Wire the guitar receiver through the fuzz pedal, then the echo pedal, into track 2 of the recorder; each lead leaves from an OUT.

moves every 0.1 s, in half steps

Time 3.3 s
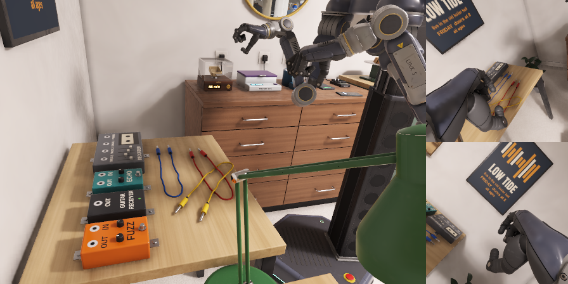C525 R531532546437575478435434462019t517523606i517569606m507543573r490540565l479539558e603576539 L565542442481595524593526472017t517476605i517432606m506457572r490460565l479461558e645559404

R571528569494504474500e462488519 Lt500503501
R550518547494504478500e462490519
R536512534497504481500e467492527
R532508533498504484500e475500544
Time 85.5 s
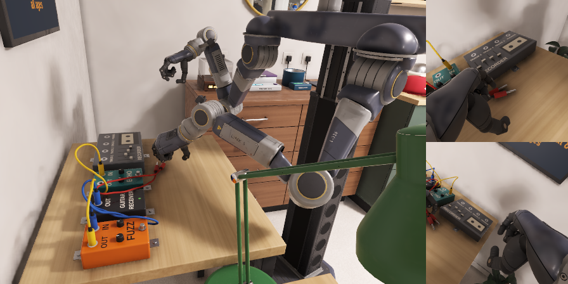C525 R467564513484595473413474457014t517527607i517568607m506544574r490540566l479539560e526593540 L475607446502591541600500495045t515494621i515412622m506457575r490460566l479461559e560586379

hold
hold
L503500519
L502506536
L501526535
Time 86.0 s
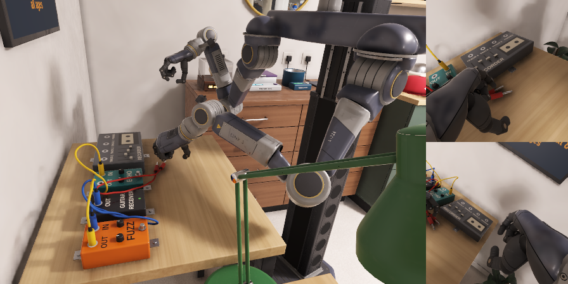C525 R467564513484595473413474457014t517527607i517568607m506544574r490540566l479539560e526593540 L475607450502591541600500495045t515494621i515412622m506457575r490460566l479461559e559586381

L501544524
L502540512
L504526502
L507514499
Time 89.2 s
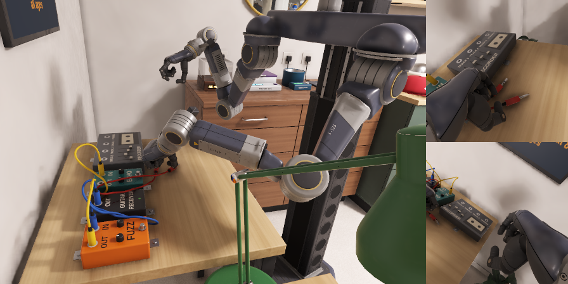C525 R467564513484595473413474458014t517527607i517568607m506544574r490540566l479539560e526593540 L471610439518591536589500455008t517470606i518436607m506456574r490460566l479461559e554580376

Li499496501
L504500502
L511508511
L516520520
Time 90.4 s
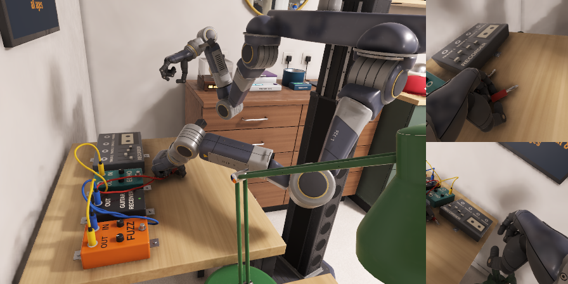C525 R467564513484595473413474458014t517527607i517568607m506544574r490540566l479539560e526593540 L477620443518591537589501455010t517470605i517434607m506456574r490460566l479461559e560585378

hold
R503498499 Lt500504502i500500501
Lt500498502i500503501
Lt500497501i501504501
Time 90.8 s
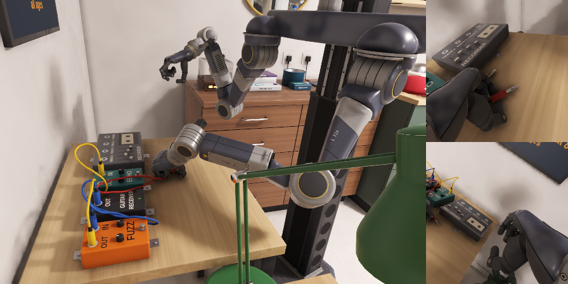C525 R467564513484595473413474458014t517527607i517568607m506544574r490540566l479539560e526593540 L477620443518591537589501455009t518470606i518435608m506456574r490460566l479461559e560585378

Li501505500
Lt499497500i500505500
Li500505500
Li500505500
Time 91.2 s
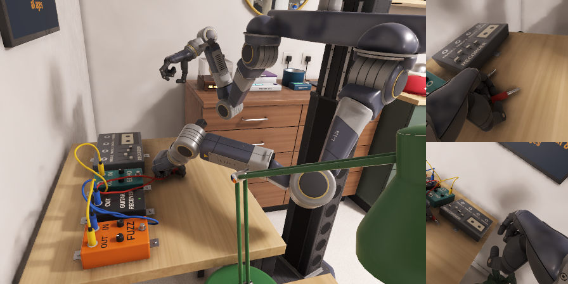C525 R467564513484595473413474458014t517527607i517568607m506544574r490540566l479539560e526593540 L477620443518591537589501455004t518467606i518441608m506456574r490460566l479461559e560585378

Li500500501
Lt500495498i501505498m500500499r500500499l500500499
Lt501488495i502511494m500500497r500500497l500500497
Lt501484492i503516491
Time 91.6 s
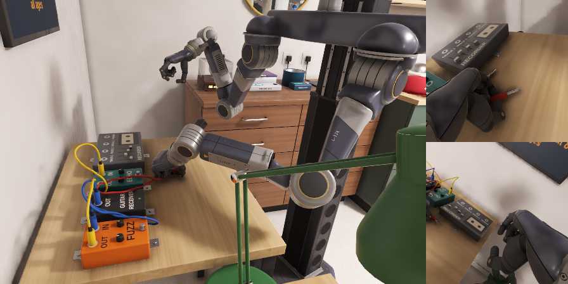C525 R467564513484595473413474458014t517527607i517568607m506544574r490540566l479539560e526593540 L477621443518591537589501455002t518466605i518442607m506457573r490460565l479461558e560585378

Lm500500497r500500497l501499497
Lt501484492m500500497r500500497
Lm500500497r500500497l501499498
Li503515491m500500497r500500497l500500498
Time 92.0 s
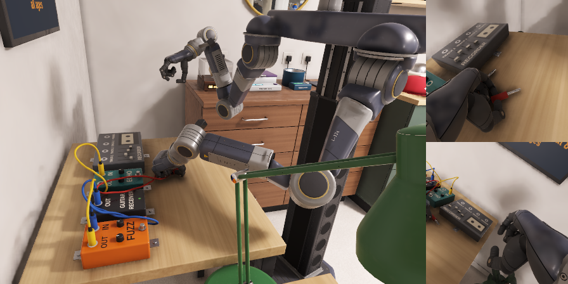C525 R467564513484595473413474457014t517527607i517568607m506544574r490540566l479539560e526593540 L477621443518591537589501455000t518465605i519443607m506456568r491460560l479460555e560585378

hold
L503502499m500500497r500499497l500500498
L495480496
L487454490498502504500m500500497l500499498
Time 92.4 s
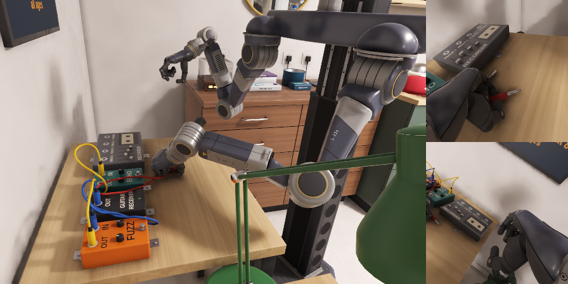C525 R467564513484595473413474458014t517527607i517568607m506544574r490540566l479539560e526593540 L476618442518591536589500455000t518465606i518443607m506456565r491459557l479460552e559584377

L479430483491510516500t501488494i502512494m500499498r499499498
L477418477482516527500t501493497i502508497m500499498
L472418473476520536500r499499499l500499499e478460476
L468426472474524541500m500499499r500498499e480462474
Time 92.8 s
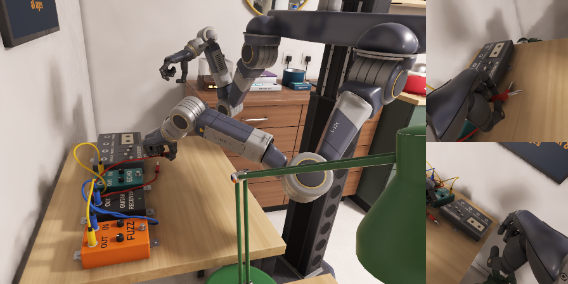C525 R467564513484595473413474458014t517527607i517568607m506544574r490540566l479539560e526593540 L470603437504597524583510445002t518465606i519442608m506455563r490458556l478458551e554577373

L467434469473526543500e488468478
L466440466473524543500t501492496i500509495r500499500e492472482
L463448465473524543500t501493496e496476483
L462458462473526543500t501492496e497482486
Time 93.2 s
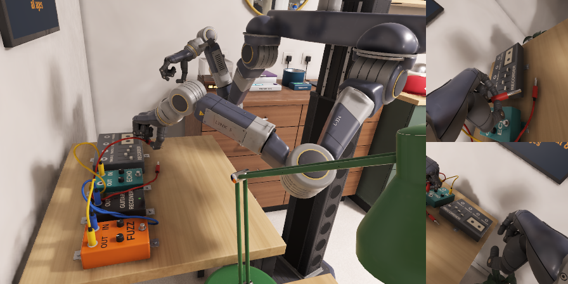C525 R467564513484595473413474458014t517527607i517568607m506544574r490540566l479539560e526593540 L460589428470595504562522425002t517465606i518442608m506455562r490457556l478458551e552571369

L458468461473526543500t501490495i502511494e501488487
L458474461473524545500t502488494i503512493
L459482459473524545500t502487494i503513492
L459488459473524543500t502485492i501515490
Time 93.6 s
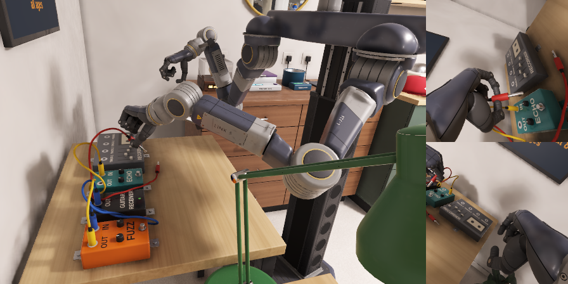C525 R467564513484595473413474458014t517527607i517568607m506544574r490540566l479539560e526593540 L450583420443582494541522412002t517465606i523443608m506455562r490457556l478458551e553569367

L458498461473524543500t503483491i499515490
L460506462471526544500t503485492i503514492
L461512464472526542500t503484491i503514491
L465516470474524541500t502488494i502511494
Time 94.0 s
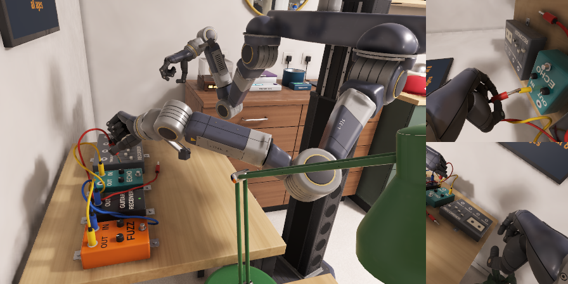C525 R467564513484595473413474458014t517527607i517568607m506544574r490540566l479539560e526593540 L438584411417555493515511402002t518465606i518443608m506455562r490457556l478458551e554572368

L469522476478520538500t501493497i501507497
L474526480481516531500i501507496
L478528486488510519500
L484528491494506508500
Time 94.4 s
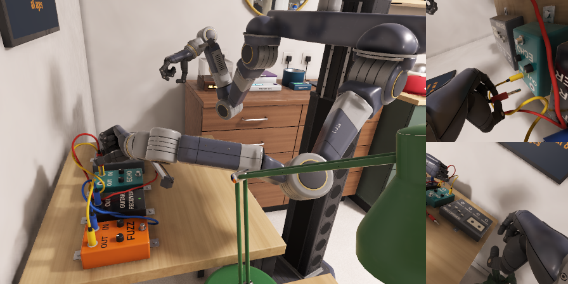C525 R467564513484595473413474458014t517527607i517568607m506544574r490540566l479539560e526593540 L431590407407538497504501400002t518466606i518443608m506455562r490457556l478458551e554577373

L493516497497502503500
hold
L503498499
hold
hold
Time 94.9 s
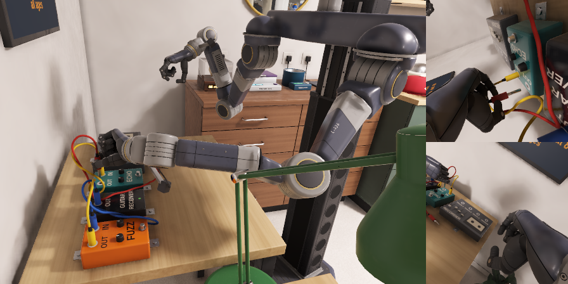C525 R467564513484595473413474458014t517527607i517568607m506544574r490540566l479539560e526593540 L430591407407537497503500400002t518466606i518443608m506455562r490457556l478458551e553577375

L503504499504500502500
L503510499507500503500
L503512499
L503512499
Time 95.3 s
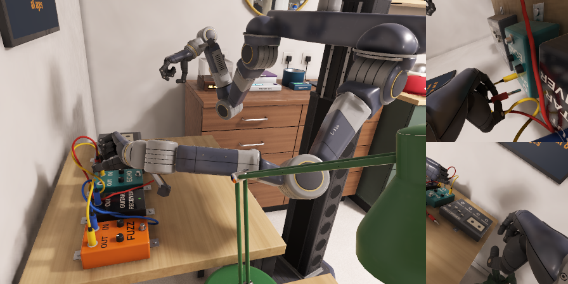C525 R467564513484595473413474458014t517527607i517568607m506544574r490540566l479539560e526593540 L430593407407536498503503400002t518466606i518443608m506455562r490457556l478458551e553579376

L502512501
L502512501
L504512500
L504512500
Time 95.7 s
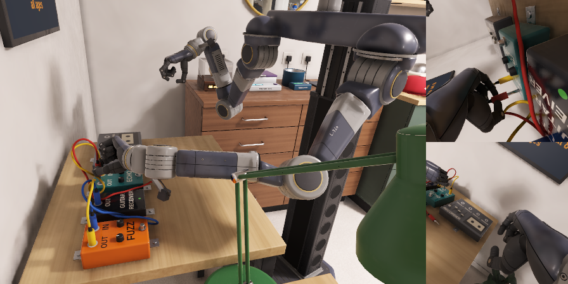C525 R467564513484595473413474458014t517527607i517568607m506544574r490540566l479539560e526593540 L430596407407536498503504400002t518466606i518443608m506455562r490457556l478458551e553580377

L503506499
hold
hold
L503510499501500498500t501489495i502511494m500500501e497494497
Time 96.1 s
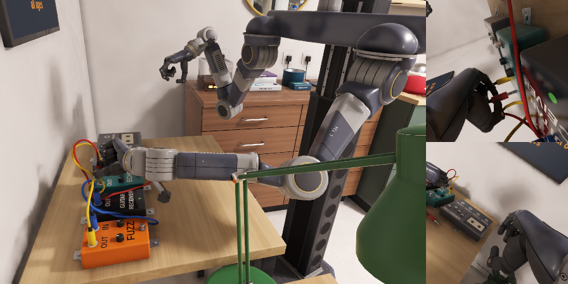C525 R467564513484595473413474458014t517527607i517568607m506544574r490540566l479539560e526593540 L430597407407536498503504400002t518466606i518443608m506455562r490457556l478458551e553580378

L503524499502500496500t502487494i503512493
L503530497500500496500t502487493i503513492
L503532499t502485491i501516490
L503538497t503482490i500518487
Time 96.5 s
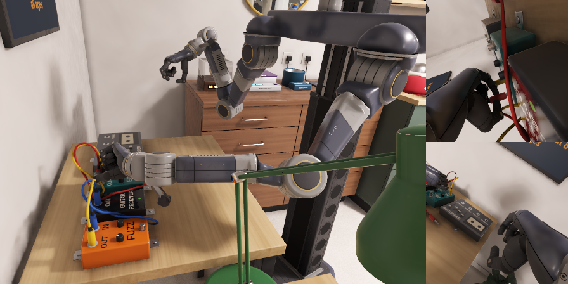C525 R467564514484595473413474458014t517527607i517568607m506544574r490540566l479539560e526593540 L430601407407538498503504400001t516465605i520442608m506455563r490457556l478458551e553580378

L505540498t505480488i504520486
L503528499t506478486i505522484
L503524499t507476484i506524482
Lt507475483i506525481m500500499
